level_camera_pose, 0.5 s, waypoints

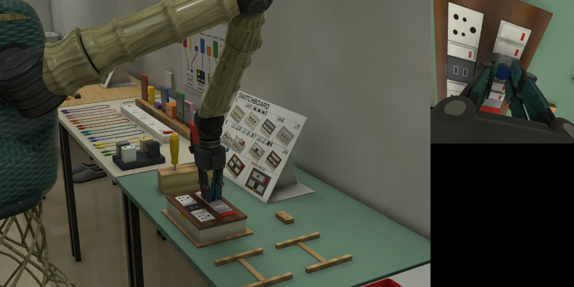R -25 709 1616, 1 100 0, 89 -1 45, 21. Base. Camera 789, -1 32 95, 100 2 0
R494677654501600500589499545021 B500500500

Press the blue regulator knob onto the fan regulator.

R494678654500600500589500545012
